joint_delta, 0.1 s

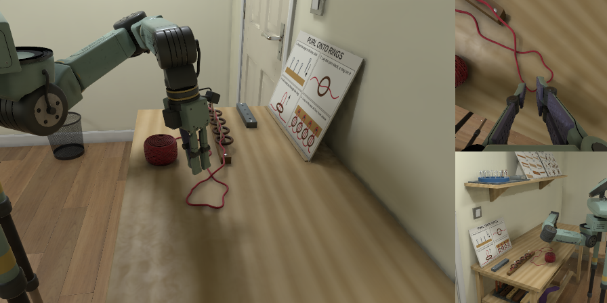R joints -34 104 71 136 74 90 -113, 500 -209 92, 12 -9 -99, 14 -98 11, 19. Torso joints 586. Base. Camera 194 -746 462, 51 71 -49, 82 -57 4

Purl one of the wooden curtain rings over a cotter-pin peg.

R460517469460476537537501 B500500500
